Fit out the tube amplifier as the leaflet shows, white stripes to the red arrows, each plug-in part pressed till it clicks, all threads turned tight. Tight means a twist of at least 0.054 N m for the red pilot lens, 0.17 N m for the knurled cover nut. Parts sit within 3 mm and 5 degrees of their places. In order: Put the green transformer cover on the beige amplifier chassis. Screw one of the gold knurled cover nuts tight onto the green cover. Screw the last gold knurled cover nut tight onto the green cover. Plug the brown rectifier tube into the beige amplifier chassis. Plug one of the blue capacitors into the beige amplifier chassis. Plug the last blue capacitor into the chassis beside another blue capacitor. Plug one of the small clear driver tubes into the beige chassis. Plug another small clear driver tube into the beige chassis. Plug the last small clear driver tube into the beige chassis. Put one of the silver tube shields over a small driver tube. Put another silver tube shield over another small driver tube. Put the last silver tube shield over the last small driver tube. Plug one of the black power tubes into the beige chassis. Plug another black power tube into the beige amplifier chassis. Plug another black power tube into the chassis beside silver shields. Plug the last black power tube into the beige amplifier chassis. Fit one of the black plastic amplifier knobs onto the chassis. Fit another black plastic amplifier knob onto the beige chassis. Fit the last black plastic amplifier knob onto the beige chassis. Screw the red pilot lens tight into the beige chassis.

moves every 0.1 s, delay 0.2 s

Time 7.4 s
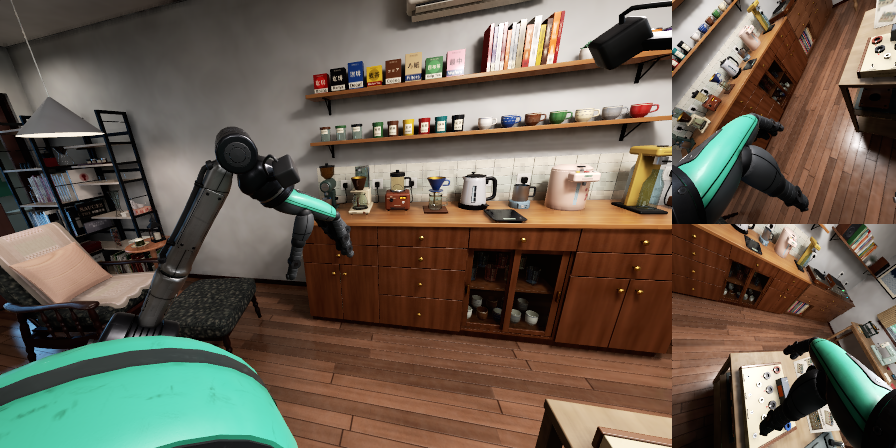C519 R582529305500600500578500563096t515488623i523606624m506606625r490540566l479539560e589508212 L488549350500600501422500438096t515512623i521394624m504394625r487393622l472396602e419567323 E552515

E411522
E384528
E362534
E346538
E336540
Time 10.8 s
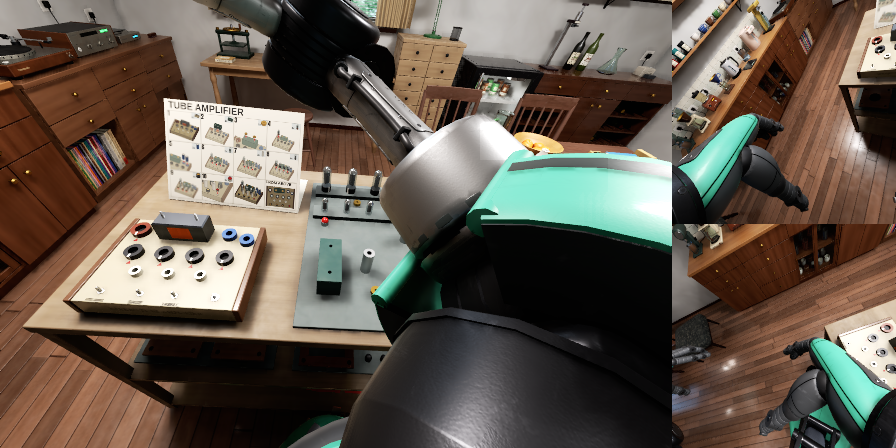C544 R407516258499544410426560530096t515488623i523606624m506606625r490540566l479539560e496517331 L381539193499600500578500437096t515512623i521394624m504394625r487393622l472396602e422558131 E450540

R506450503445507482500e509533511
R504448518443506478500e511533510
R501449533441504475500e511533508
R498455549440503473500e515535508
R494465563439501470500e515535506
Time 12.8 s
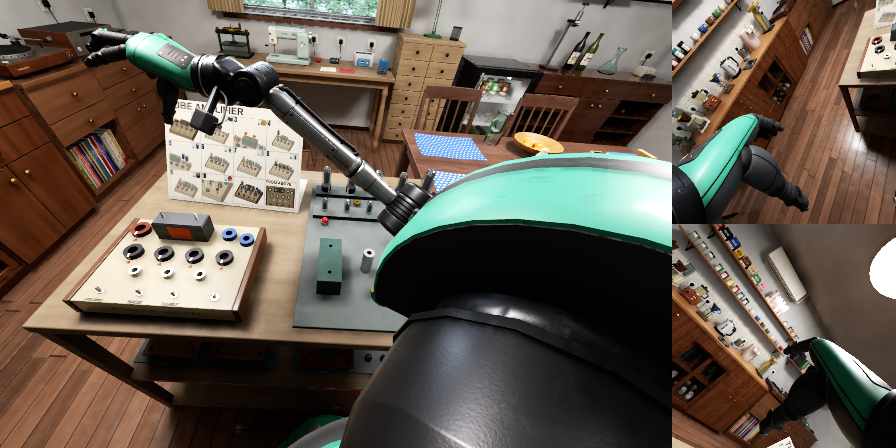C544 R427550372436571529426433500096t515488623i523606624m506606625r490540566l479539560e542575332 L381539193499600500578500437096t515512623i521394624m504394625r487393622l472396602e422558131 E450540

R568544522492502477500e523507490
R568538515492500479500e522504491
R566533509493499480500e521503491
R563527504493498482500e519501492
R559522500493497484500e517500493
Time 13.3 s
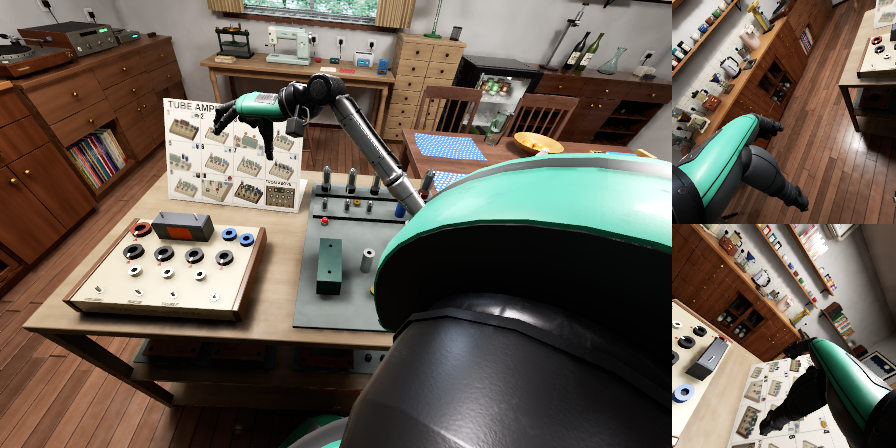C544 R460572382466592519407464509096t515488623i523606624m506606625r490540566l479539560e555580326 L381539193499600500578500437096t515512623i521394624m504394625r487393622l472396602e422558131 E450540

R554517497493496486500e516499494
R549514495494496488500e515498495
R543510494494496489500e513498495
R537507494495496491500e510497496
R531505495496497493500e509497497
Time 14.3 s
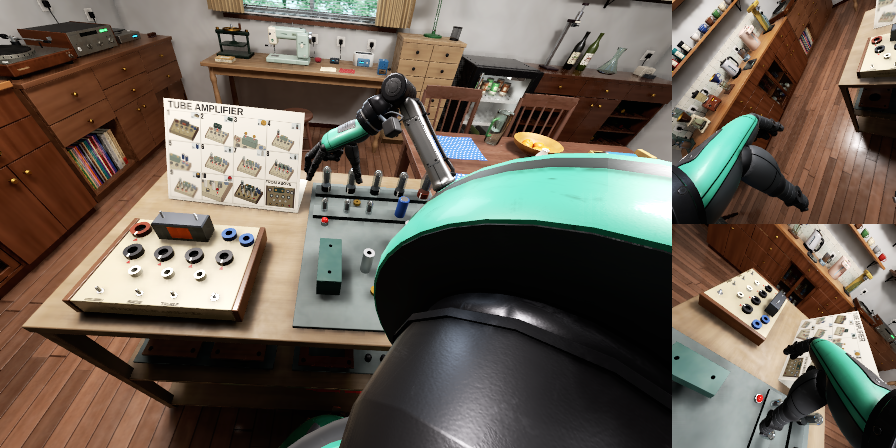C544 R505585378499600501400499502096t515488623i523606624m506606625r490540566l479539560e567580320 L381539193499600500578500437096t515512623i521394624m504394625r487393622l472396602e422558131 E450540

hold
R500500499i500498501
R500502494t500506501i500492501m500494500
R500505488t500511501m500489500
R500511482t500508501m500495500
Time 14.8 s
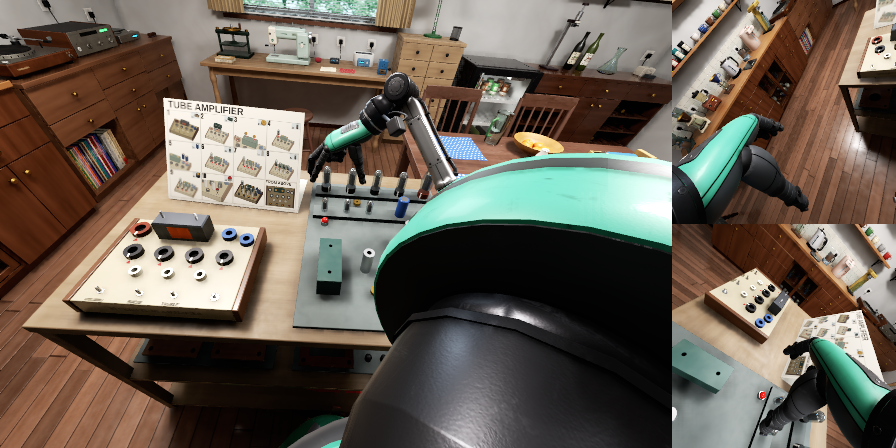C544 R506585376500600500400500501096t515489623i523603625m506605625r490540566l479539560e567580320 L381539193499600500578500437096t515512623i521394624m504394625r487393622l472396602e422558131 E450540

R499517477t500505500i501497500m500495500
R499523472t500505501i500497500l500500499
R499527468t500513501i500493501m500493500r500501498l500500498
R500529467t500502500i500499500m500499500r500501500l500500499
R499530467t500496499i500501500l500500501
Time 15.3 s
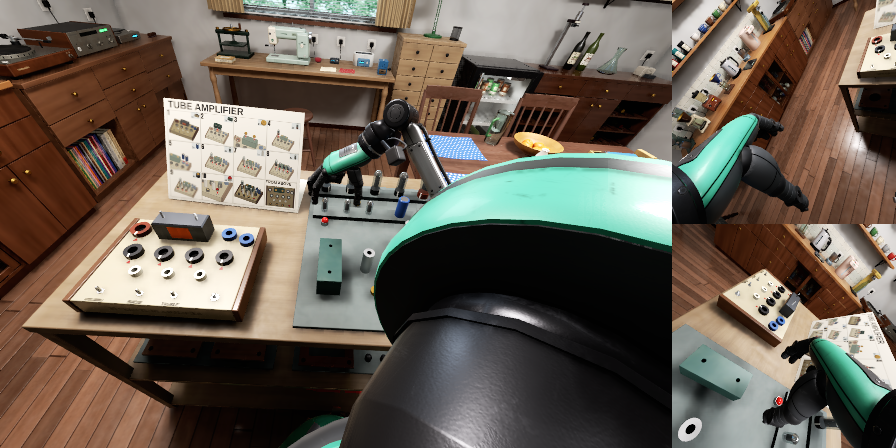C544 R505595363500600500400499501077t515502625i523594626m506595625r490540566l479539559e570589307 L381539193499600500578500437096t515512623i521394624m504394625r487393622l472396602e422558131 E450540

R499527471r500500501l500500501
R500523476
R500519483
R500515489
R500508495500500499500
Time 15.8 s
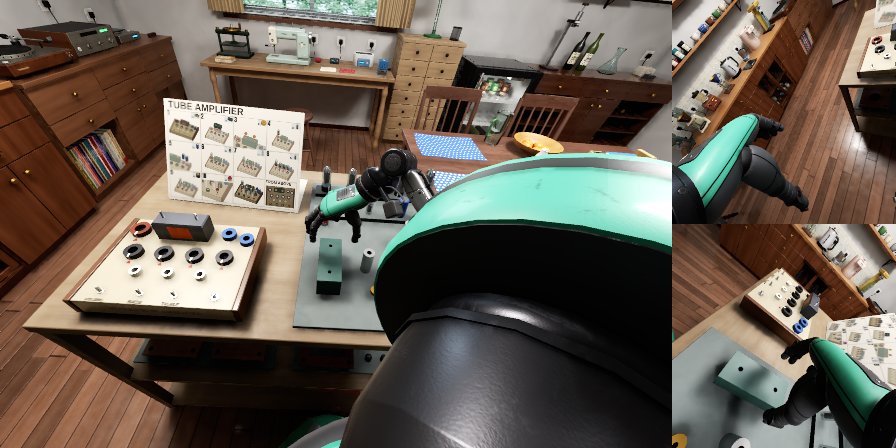C544 R505609349499600500400499501081t515499624i523595626m506595625r490540566l478539560e572595290 L381539193499600500578500437096t515512623i521394624m504394625r487393622l472396602e422558131 E450540

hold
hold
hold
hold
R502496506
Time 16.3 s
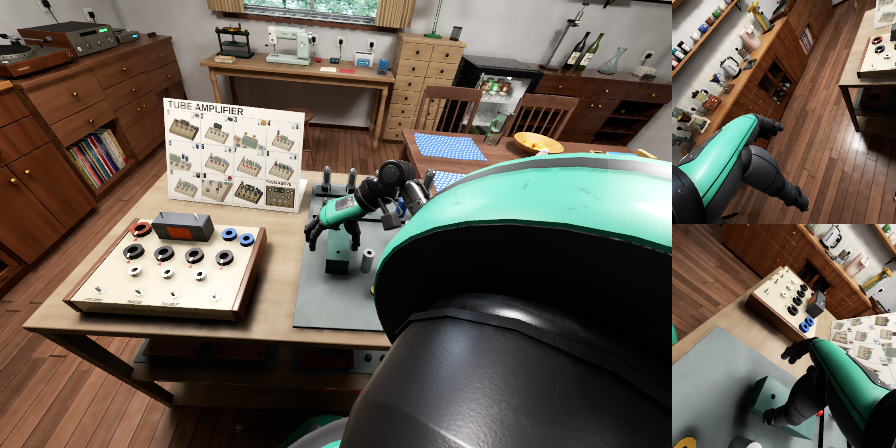C544 R505611347500600500400500501082t515499624i523595626m506595625r490540566l478539560e573596288 L381539193499600500578500437096t515512623i521394624m504394625r487393622l472396602e422558131 E450540

R504494513500501500500
R506496522500502500500
R508501528500502500500
R507505525500502500500
R505507517
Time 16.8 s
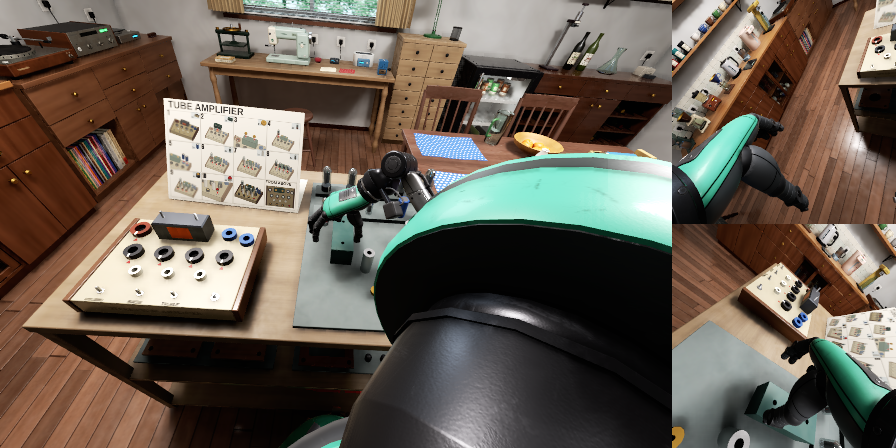C544 R508610356500600500400500503082t515499624i523595626m506595625r490540566l478539560e572594294 L381539193499600500578500437096t515512623i521394624m504394625r487393622l472396602e422558131 E450540

R503505508
hold
R500500500
hold
R500500500
R501496503
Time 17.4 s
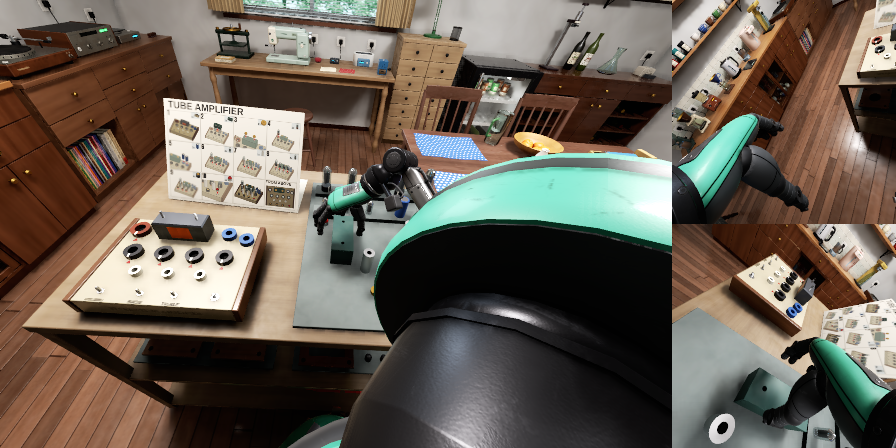C544 R509612361500600500400500504082t515499624i523595626m506595625r490540566l478539560e572593296 L381539193499600500578500437096t515512623i521394624m504394625r487393622l472396602e422558131 E450540

R503493507
R505494513
R507498517
R506503515
R504506510
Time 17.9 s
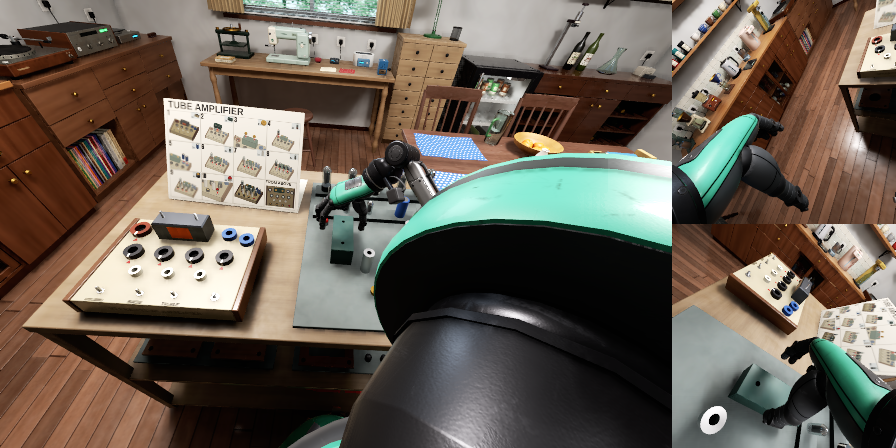C544 R511610366500600500400500504082t515499624i523595626m506595625r490540566l478539560e571592300 L381539193499600500578500437096t515512623i521394624m504394625r487393622l472396602e422558131 E450540

R502505504
hold
R500500500
hold
hold
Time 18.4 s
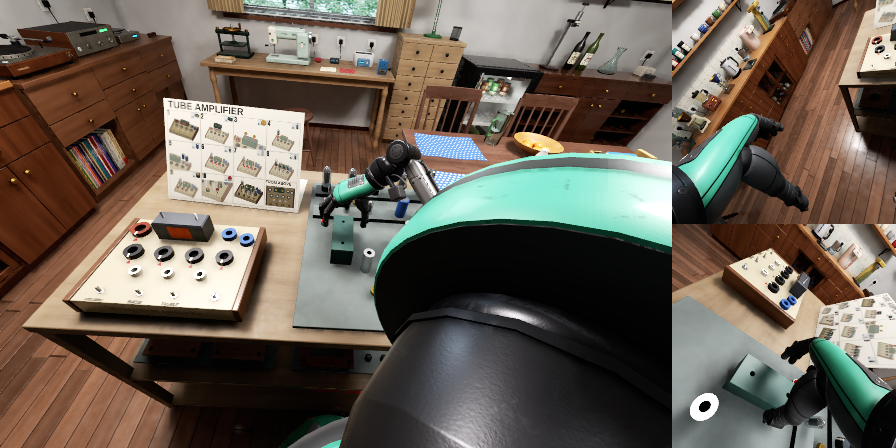C544 R512612369500600500400500504082t515499624i523595626m506595625r490540566l478539560e571591301 L381539193499600500578500437096t515512623i521394624m504394625r487393622l472396602e422558131 E450540

hold
R500503500t500506500i500496500m500495500
R500507500
R500513499t500506500i500496500m500495500
R500518500t500506500i500496500m500495500
R500520500t500506500i500496500m500495500
R500519500t500505500i500496500m500495500
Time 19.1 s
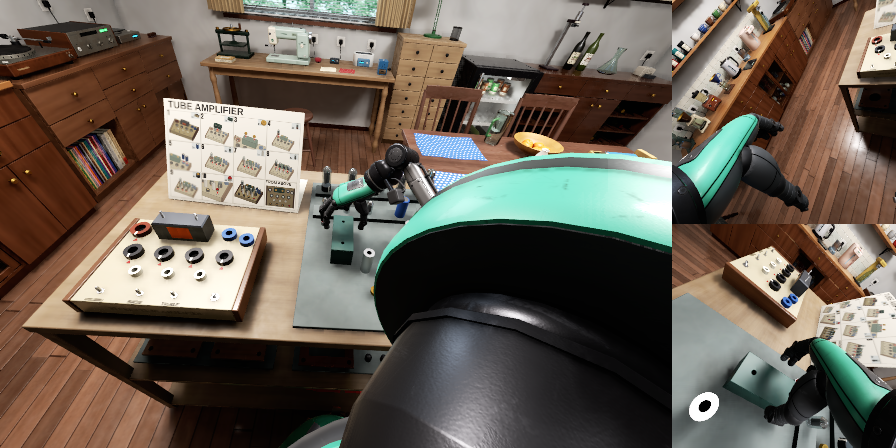C544 R512616368500600500400500504071t515505624i523590626m506590625r490540566l478539560e571592300 L381539193499600500578500437096t515512623i521394624m504394625r487393622l472396602e422558131 E450540

R500514500t500505500i500496500m500495500
R500509500t500505500i500496500m500495500
Ri500496500m500495500
R501501500t500504500i500496500m500495500
Rt500499500i500495500m501500500
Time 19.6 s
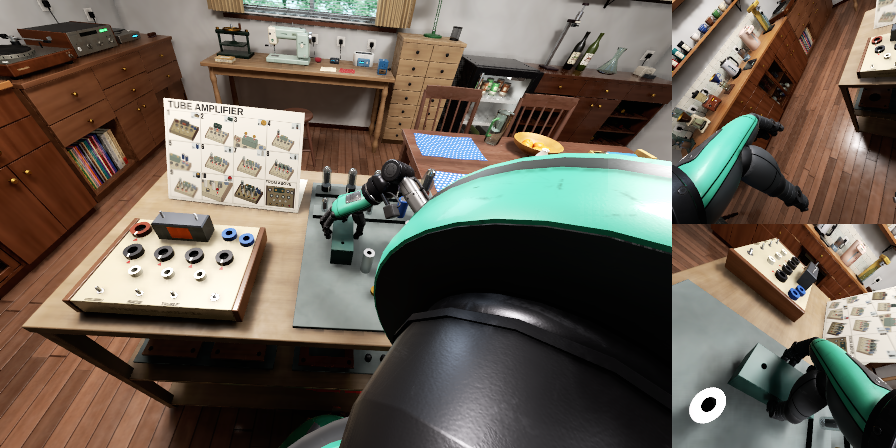C544 R512624369500600500400500504056t515512624i523584626m506582625r490540566l478539560e570594298 L381539193499600500578500437096t515512623i521394624m504394625r487393622l472396602e422558131 E450540

R500499500
R500493500500501500500t500506500i500498500m500496499
R498486501500503500500t501518498i500493499m499491498r500500497l501501498
R491480505500508500500t502528495i499488498m499486497
R481475509500512501500t502529494i499486498m500486497r500500497l501500497
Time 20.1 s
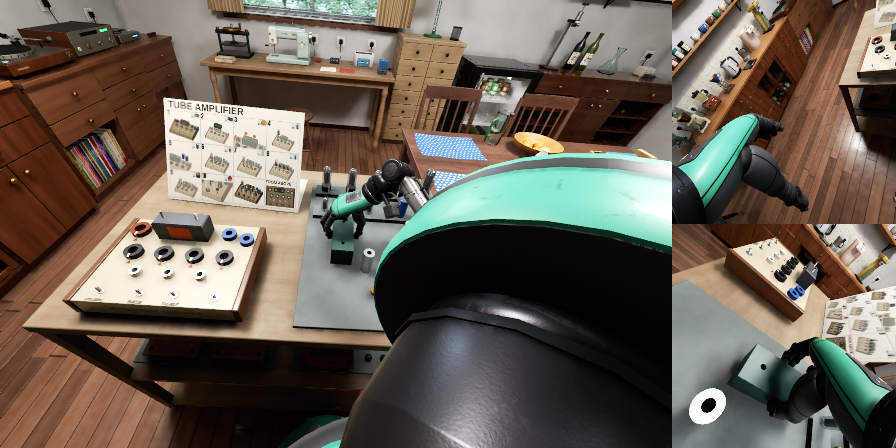C544 R511622369500600500400500506052t515514624i524581626m506581625r490540565l479539559e571593298 L381539193499600500578500437096t515512623i521394624m504394625r487393622l472396602e422558131 E450540

R471472512500515501500t502530493i499485497m500484496r500500497l501500498e484502514
R465472513500518500500i499485498l500500498
R461475512500519500500r500500497l500500498
R460477511500519501500r500500497l500500498
R459479510500519501500
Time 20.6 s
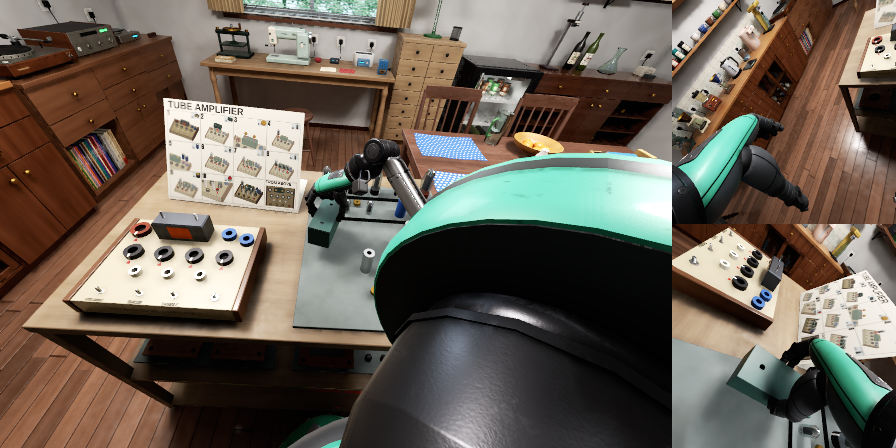C544 R496608375501600500406501535050t515515624i524580625m507580625r490540561l479540555e563593306 L381539193499600500578500437096t515512623i521394624m504394625r487393622l472396602e422558131 E450540

R458480508501518501500r500501497l500501498
R457481505501518500500
R456482503500519500500e464498516
R455483502500519501500t501529493r500501499l500501498e460497513
R455484500500518501500e459495511
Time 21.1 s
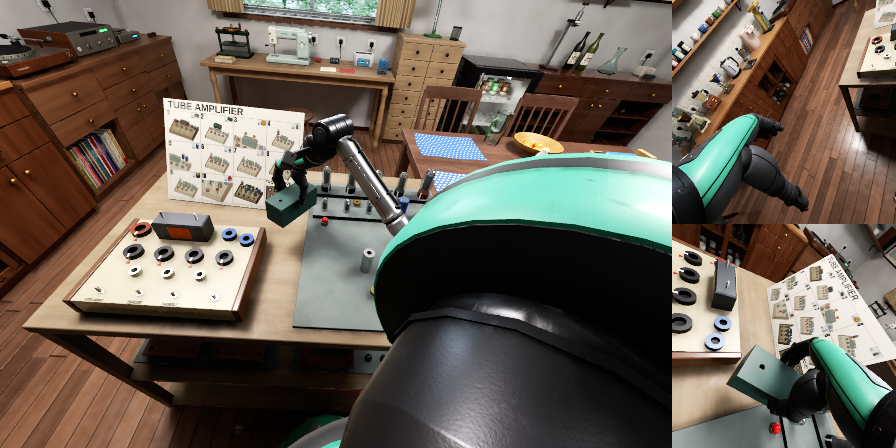C544 R473598379501600500425501566050t515515624i524580625m507580625r490541557l478541553e547591317 L381539193499600500578500437096t515512623i521394624m504394625r487393622l472396602e422558131 E450540

R455484498500518501500
R455486496500519500500r499501499
R455487493501519500500
R455488491501518500500
R455489489500518500500
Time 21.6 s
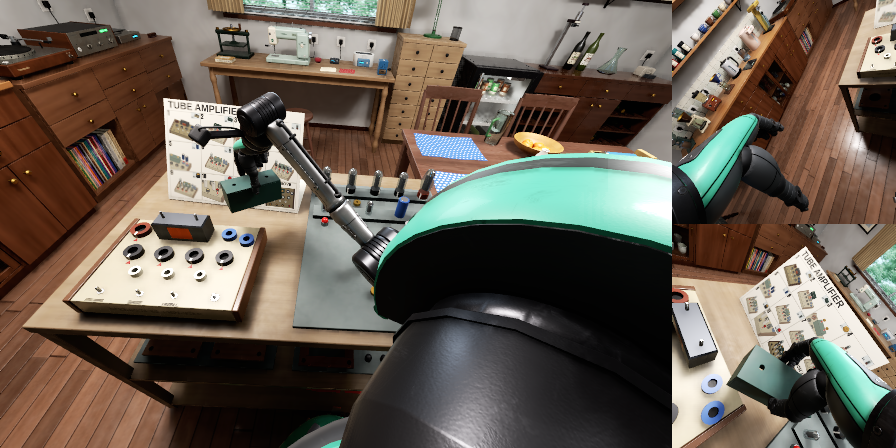C544 R448590377500600500453500588050t515515624i524580625m507580625r490542556l478541551e523587321 L381540193499600500578500437096t515512623i521394624m504394625r487393622l472396602e422558131 E450540

R455491487500518501500
R456493485500518501500
R457496483500518500500e461477496
R461500482500517500500e466477495
R468504483500515500500e470482489
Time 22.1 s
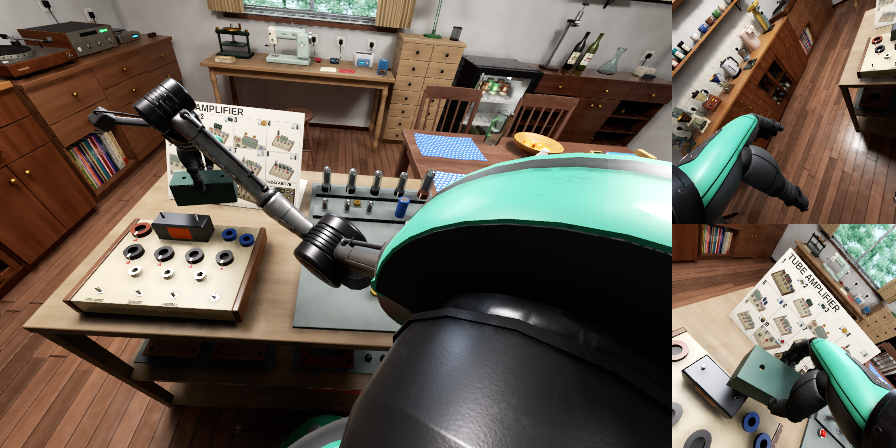C544 R424586370500600500486500599050t515515624i524580625m507580625r489542556l478541551e499578319 L381539193499600500578500437096t515512623i521394624m504394625r487393622l472396602e422558131 E450540

R478508487500510501500
R488511492500505501500
R495507496500502500500
R499502499
hold
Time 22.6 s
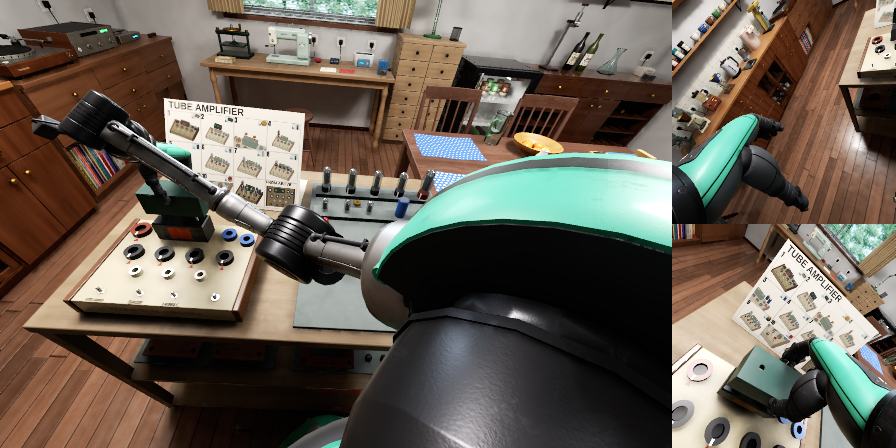C544 R413591364500600500503500600050t515515624i524580625m507580625r489542556l478541551e489573314 L381540193499600500578500437096t515512623i521394624m504394625r487393622l472396602e422558131 E450540

R501499500
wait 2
R500500499
R499502499
R499504498500501500500
R499504498
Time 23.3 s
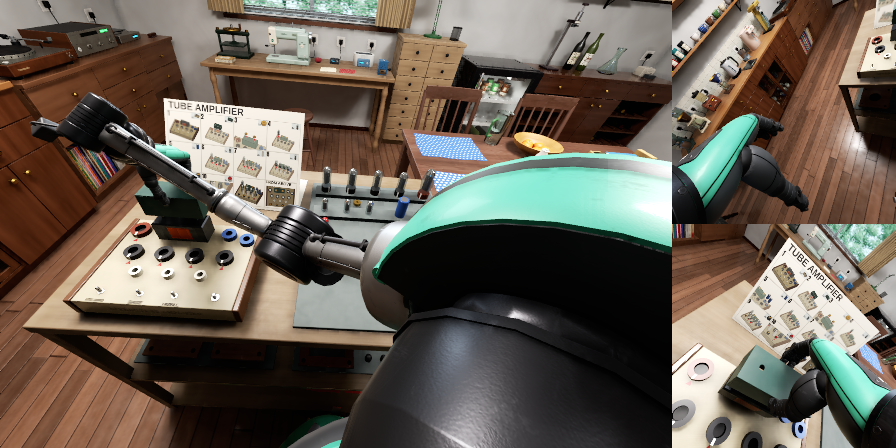C544 R413591364500600500502500600050t515515624i524580625m507580625r489542556l478541551e489573314 L381540193499600500578500437096t515512623i521394624m504394625r487393622l472396602e422558131 E450540

R499504498500501499500
R499504498
R499504498
R499505498
R499505498500500499500
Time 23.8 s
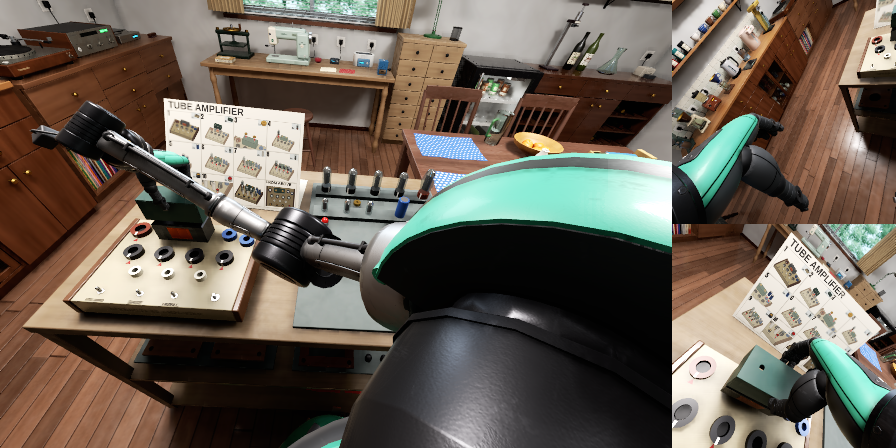C544 R412594363501600500504500600050t515515624i524580625m507580625r489542556l478541551e489573313 L381540193499600500578500437096t515512623i521394624m504394625r487393622l472396602e422558131 E450540

R499504498
R499504499
R500504499
R501504500
R501504500t503530493
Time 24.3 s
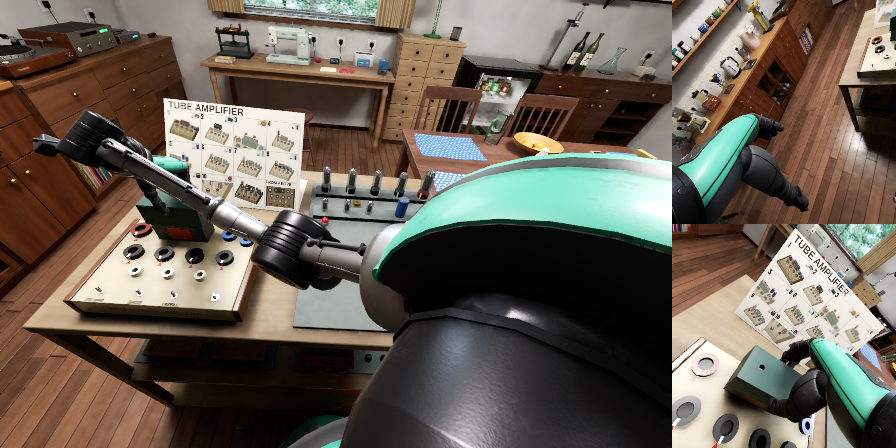C544 R412597362502600500504500600050t515515624i524580625m507580625r489542556l478541551e488574312 L381540193499600500578500437096t515512623i521394624m504394625r487393622l472396602e422558131 E450540

R500505500500501500500
R500504499
R500503499
R500504500
R500504500
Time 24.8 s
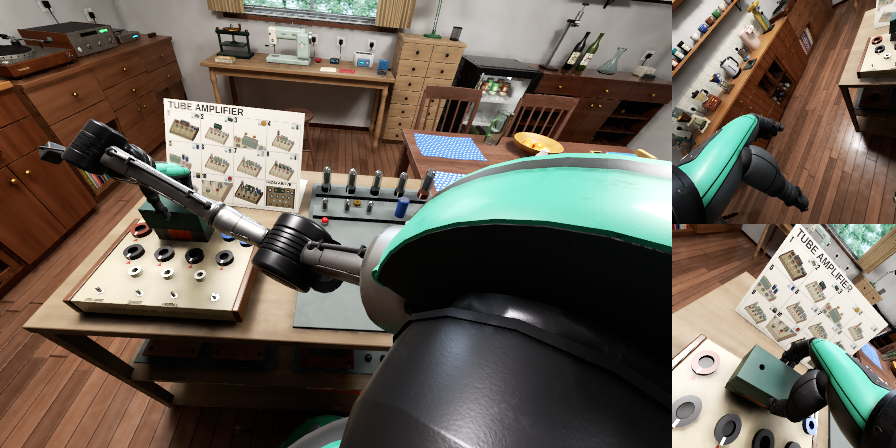C544 R412600362502600500505500600050t515515624i524580625m507580625r489542556l478541551e489575312 L381540193499600500578500437096t515512623i521394624m504394625r487393622l472396602e422558131 E450540

R501504500
R501504500
R501505500
R500505500
R500504500
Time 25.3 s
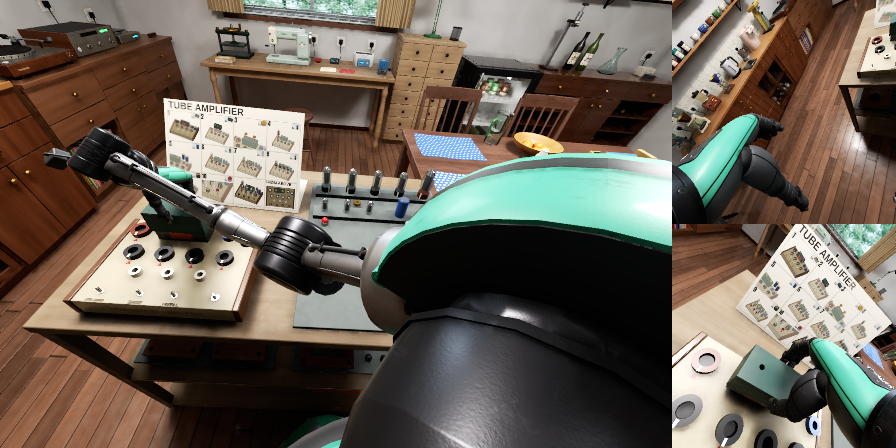C544 R412603362502600500505500600050t515515624i524580625m507580625r489542556l478541551e489576311 L381540193499600500578500437096t515512623i521394624m504394625r487393622l472396602e422558131 E450540

R500504500
R500504499
R500504499
R501504500
R501504500
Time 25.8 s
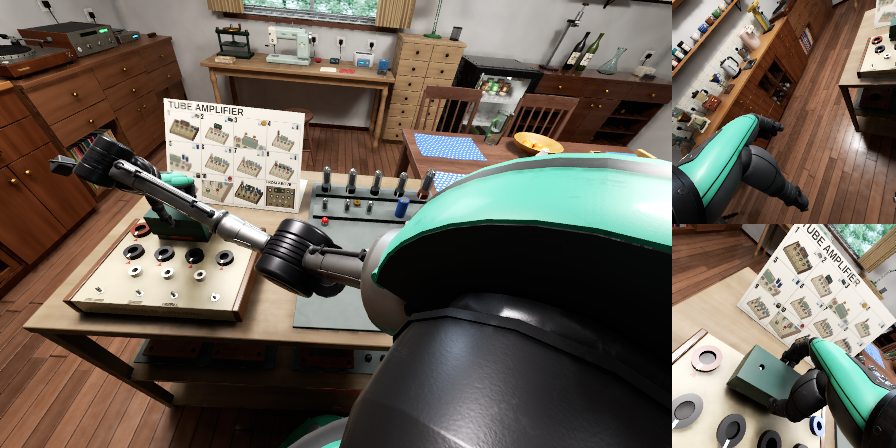C544 R412606362502600500505500600050t515515624i524580625m507580625r489542556l478541551e490577311 L381540193499600500578500437096t515512623i521394624m504394625r487393622l472396602e422558131 E450540

R500504500
R500504500
R500504500
R501504500
R501505499
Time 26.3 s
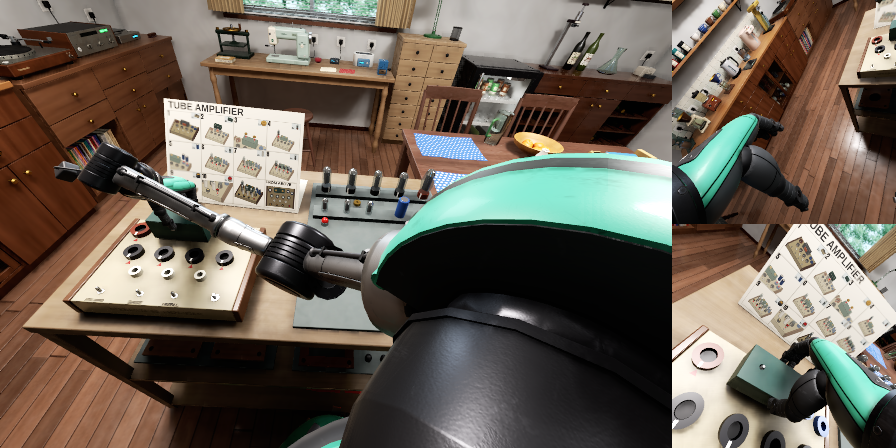C544 R412609362502600500505500600050t515515624i524580625m507580625r489542556l478541551e490577310 L381540193499600500578500437096t515512623i521394624m504394625r487393622l472396602e422558131 E450540

R500505500
R500504500
R501506500
R501507500
R500500500500500500500
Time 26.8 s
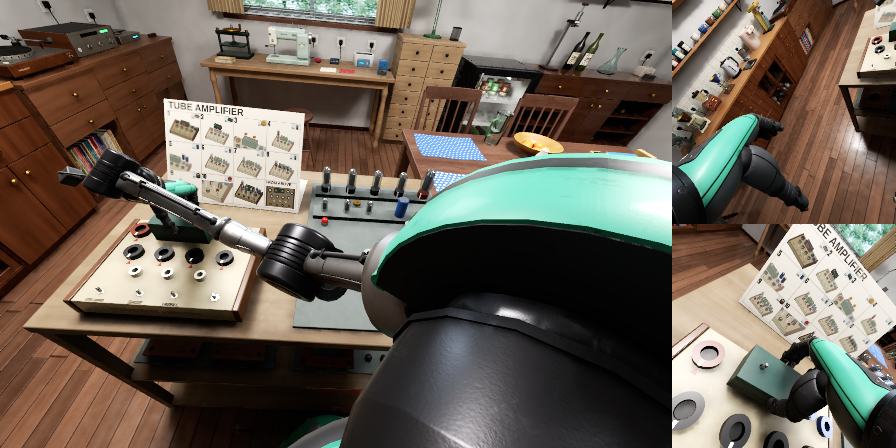C544 R412610363502600500505499600050t515515624i524580625m507580625r489542556l478541551e490578310 L381540193499600500578501437096t515512623i521394624m504394625r487393622l472396602e422558132 E450540

hold
hold
R500500500
hold
Rt501530493i498485498m500485497
R500498500
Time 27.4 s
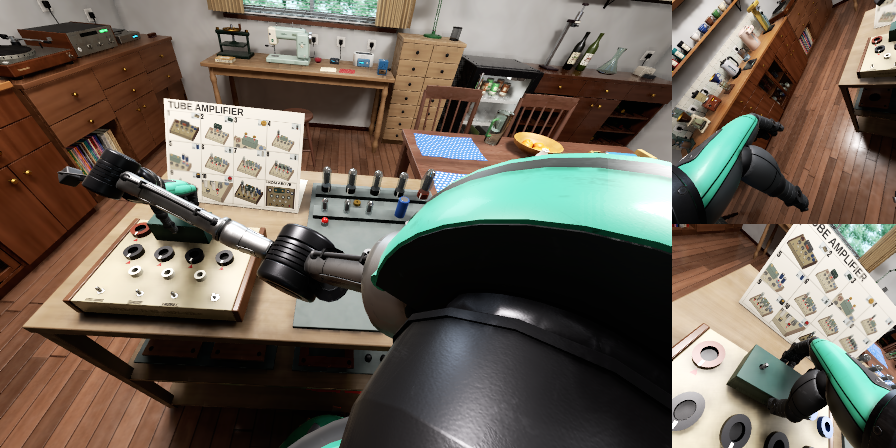C544 R412610363502600500505500600050t515515624i524580625m507580625r489542556l478541551e490578310 L381540193499600500578500437096t515512623i521394624m504394625r487393622l472396602e422558131 E450540

R500491499
R500482500
R500473500
R500469500
R500471500
R500478500
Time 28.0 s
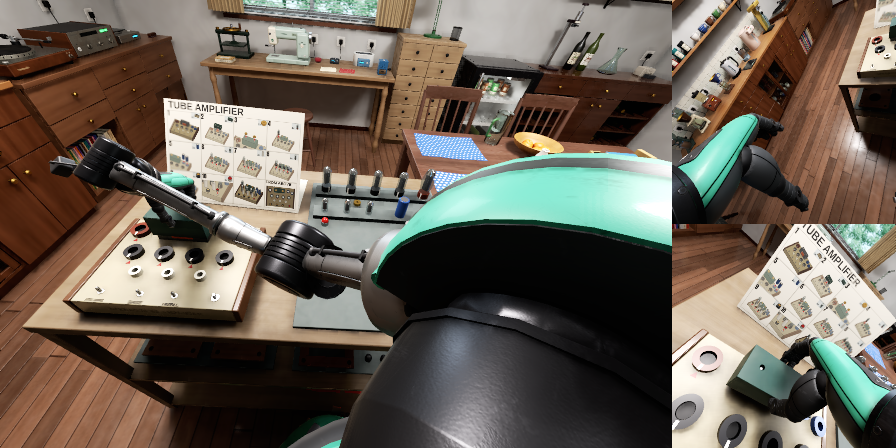C544 R412602362502600500505500600050t515515624i523580625m507580625r489542556l478541551e489575311 L381540193499600500578500437096t515512623i521394624m504394625r487393622l472396602e422558131 E450540

R500488500
hold
hold
hold
R500499500500500499500
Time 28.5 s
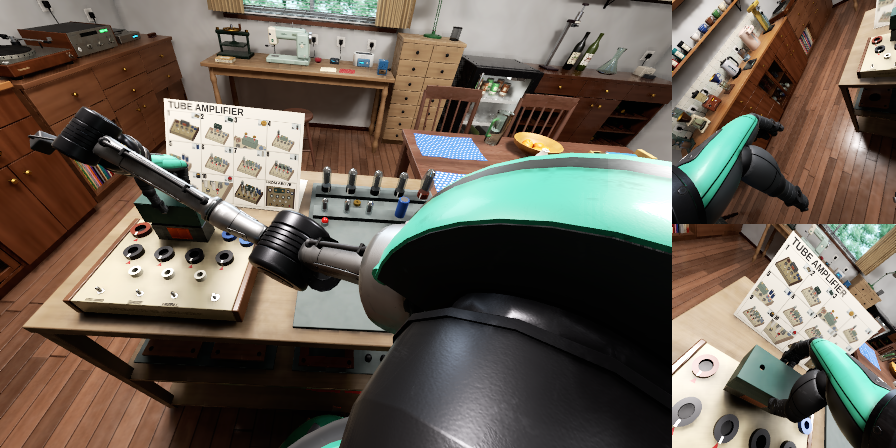C544 R412595362502600500505500600050t515515624i523580625m507580625r489542556l478541551e488573312 L381540193499600500578500437096t515512623i521394624m504394625r487393622l472396602e422558131 E450540

R500500500500499498500
R500502499
R500503499
R501504500
R501504500
R500504500
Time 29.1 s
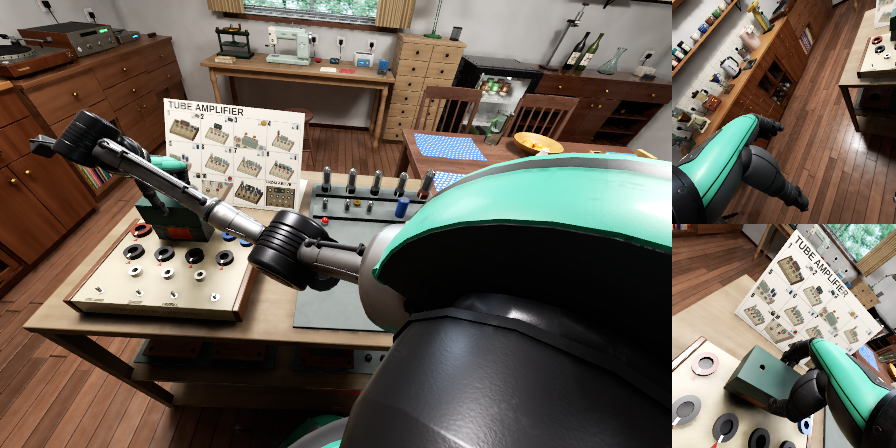C544 R412597362503600500504500600050t515515624i523580625m507580625r489542556l478541551e488574312 L381540193499600500578500437096t515512623i521394624m504394625r487393622l472396602e422558131 E450540

R500505500
R501505500
R501504500
R500504500
R500504499
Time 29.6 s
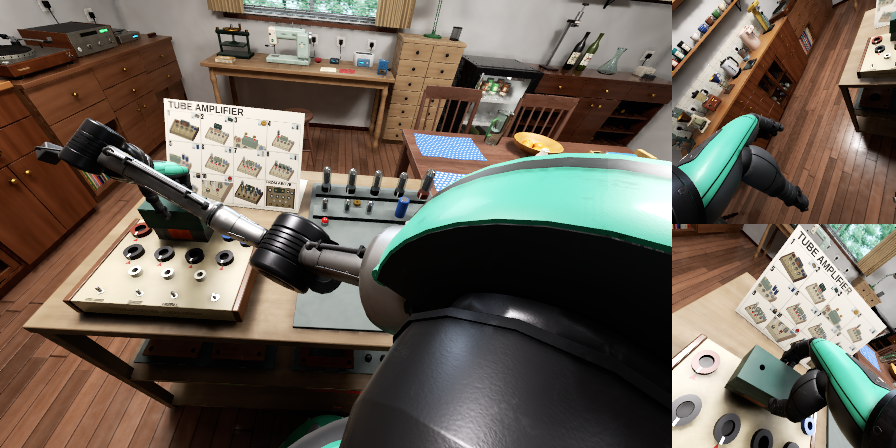C544 R412599362503600500504500600050t515515624i523580625m507580625r489542556l478541551e488575311 L381540193499600500578500437096t515512623i521394624m504394625r487393622l472396602e422558131 E450540

R500504499
R500504500
R501505500
R501504500
R500504500
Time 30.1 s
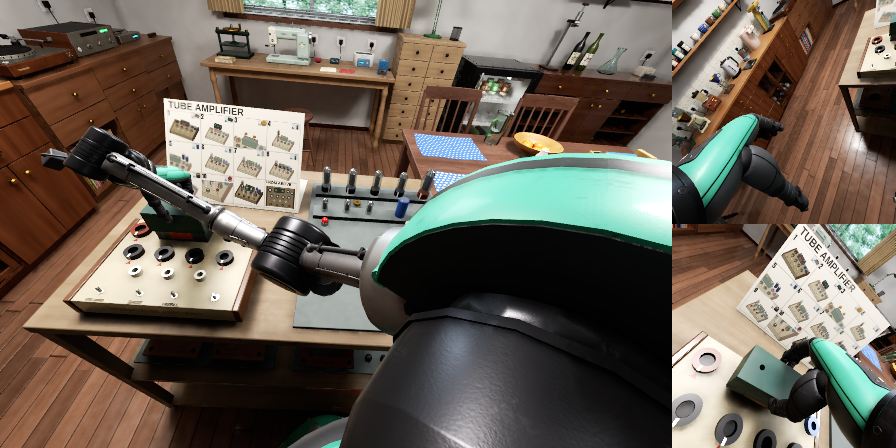C544 R412603362503600500504500600050t515515624i523580625m507580625r489542556l478541551e489576311 L381540193499600500578500437096t515512623i521394624m504394625r487393622l472396602e422558131 E450540

R500504499
R500504499
R500504500
R500504500
R501504500
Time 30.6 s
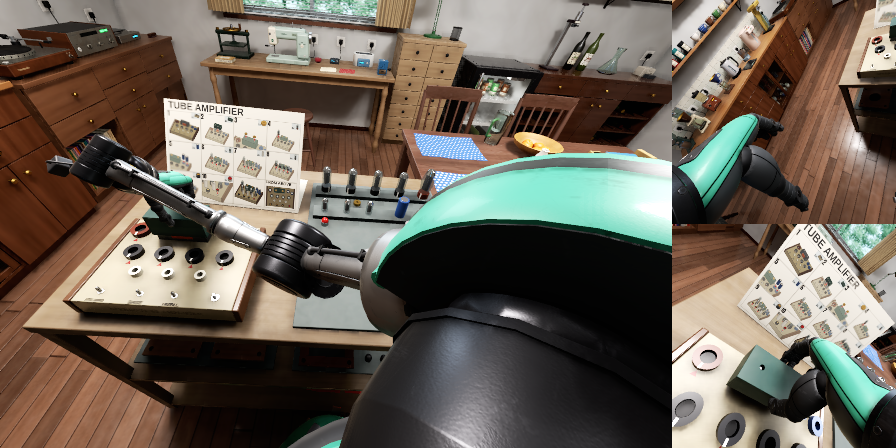C544 R412605362503600500504500600050t515515624i523580625m507580625r489542556l478541551e489577310 L381540193499600500578500437096t515512623i521394624m504394625r487393622l472396602e422558131 E450540

R501504500
R501504500
R500504500
R500505500
R500505499
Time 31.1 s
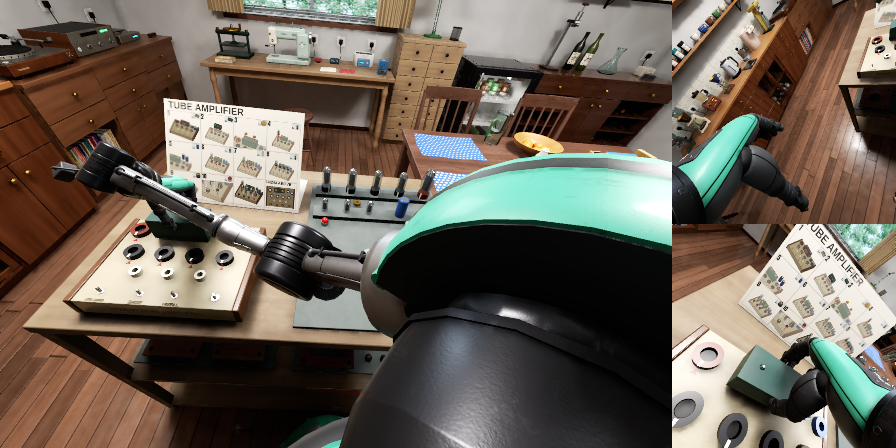C544 R412608362503600500504500600050t515515624i523580625m507580625r489542556l478541551e489577310 L381540193499600500578500437096t515512623i521394624m504394625r487393622l472396602e422558131 E450540

R500504499t503530493
R500504500
R501504500
hold
hold
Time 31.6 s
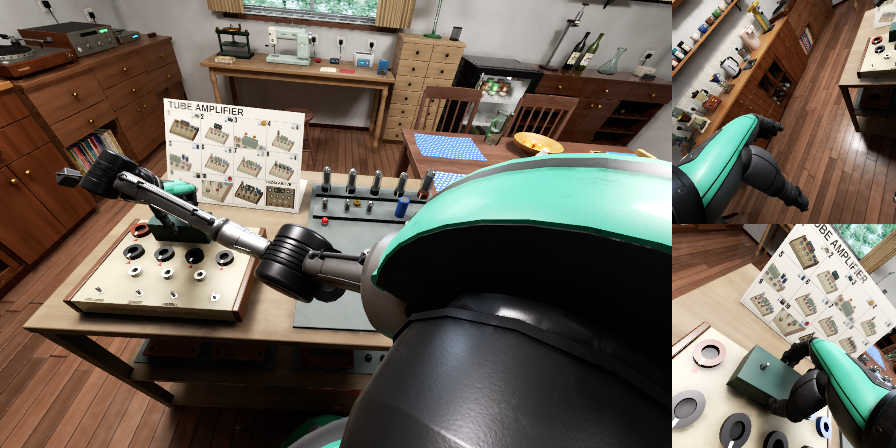C544 R412610362503600501504499600050t515515624i523580625m507580625r489542556l478541551e489578310 L381540193499600500578500437096t515512623i521394624m504394625r487393622l472396602e422558132 E450540

R501502500t502521496i499490499m499489498
R501500500t501506500i500497500m500497500
Rt500499500i500501500m500501500
R501498500t500499500i500501500m500501500
R501492500t500499500i500502500m500502500
R502484500t500498500i500502500m500502500
R510479498500494500500t500493500i500506500m500506500r500499502l500499501
R520478495500487500500t500492500i500507500m500507500r500500504l500499504e527515512
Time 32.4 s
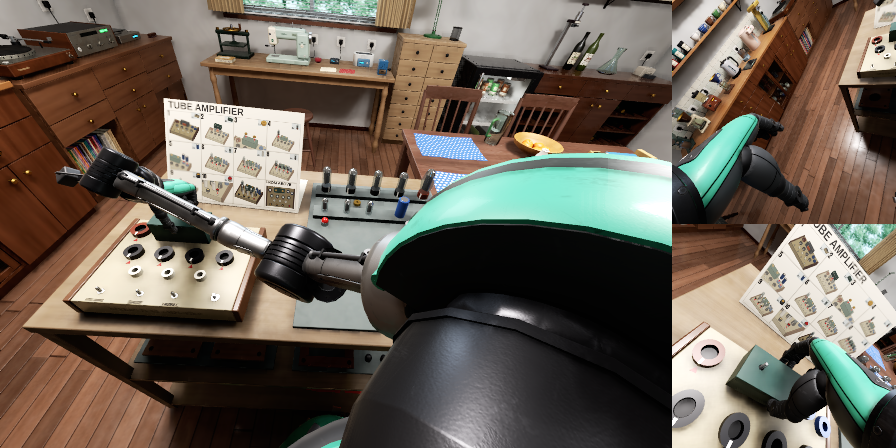C544 R412607362503600500504499600056t515512625i523582626m507583626r489542556l478541551e490577310 L381540193499600500578500437096t515512623i521394624m504394625r487393622l472396602e422558131 E450540

R530484493500483500500t500494500i500504500m500504500r500499503l500499503e539519516
R536490491499481500500t500498500r500499506l501499505e545520513
R539495490499481500500l501500503
R539497490499481500500r500499505l500500503e549514509
R538499491499481500500r500500502l500500502e550510509
